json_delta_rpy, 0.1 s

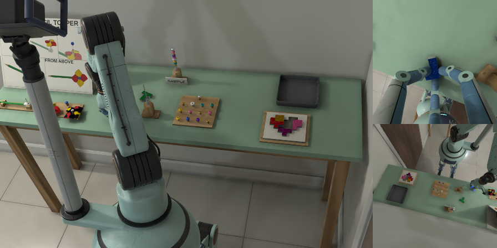R 323 255 18, 1 1 -100, -1 -100 -1, 19, tips 0 -17 147, 15 9 147, -16 9 147. Base. Camera -732 -447 1239, 63 25 -73, 24 -96 -12

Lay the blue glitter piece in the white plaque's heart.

{"arm": {"position": {"x": 0.0, "y": 0.0, "z": 3.1}, "grip": 0.13}}
